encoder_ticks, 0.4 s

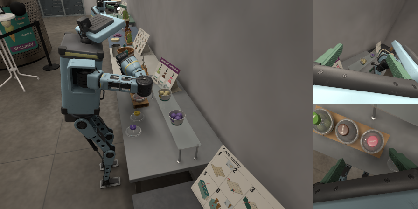R joints 93 23 -78 136 -108 98 74, 307 -29 210, 26 17 -95, 57 -82 0, 110. L joints 59 87 16 112 -41 62 -3, 299 329 652, 56 -82 -8, -82 -57 10, 110. Torso joints 496. Base. Camera 158 -1338 915, 20 79 -58, 97 -25 0
3109,2311,1164,3593,822,3160,2892,110,2722,3037,2229,3327,1584,2754,2012,110,496,0,0,2048

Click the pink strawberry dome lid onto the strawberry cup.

done
